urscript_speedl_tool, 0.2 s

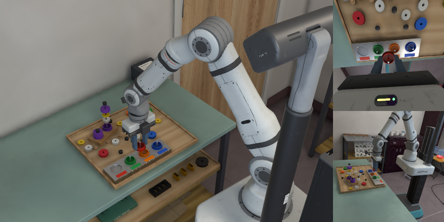R -90 1060 1132, 0 100 0, 77 0 64, 34. Base. Camera 1161, 0 63 78, 100 0 0

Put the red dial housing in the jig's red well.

speedl(in_tool([0.026, -0.226, 0.016, 0.00, 0.00, 0.00]), a=5)
rq_move(191)
set_base([0.000, 0.000, 0.00])
